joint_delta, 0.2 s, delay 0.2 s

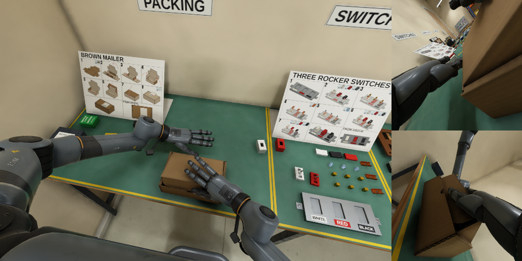R joints -16 33 -48 109 -42 2 25, 386 8 888, 61 30 -73, 23 82 53, 46, tips 72 87 86, 34 146 92, 6 153 102, -22 147 93. L joints 39 51 -78 71 -21 35 59, 540 110 844, 16 -33 -93, -15 92 -35, 46, tips 70 -87 86, 34 -146 93, 6 -154 101, -22 -148 93. Torso joints 766. Base. Head 10 52. Camera 123 13 1514, 61 11 -79, 17 -98 0

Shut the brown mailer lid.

R502511479501511476516498t498501500i500500500m500503496r500500500 L499501501502499500497503t505503500i500500500m500497496r500500500 B500500500
